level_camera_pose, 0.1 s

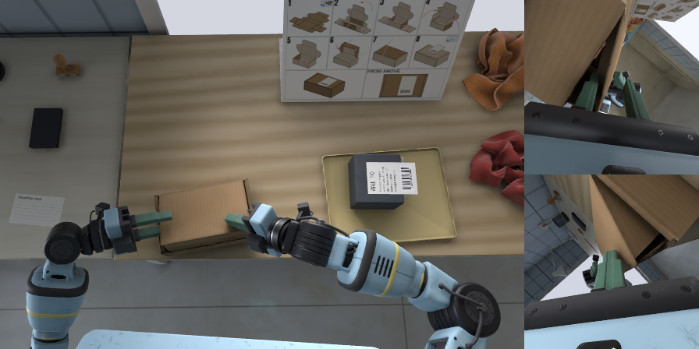R -66 896 149, -76 57 31, 37 78 -51, 0. L -209 911 146, 95 20 24, 9 -91 41, 37. Base. Camera 1023, 0 96 27, 100 0 0
R484724287424557531537578449000 L448728287595520524509409541037 B500500500

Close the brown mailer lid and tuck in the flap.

R484724287424557531537577449000 L448728287595520524509410542037
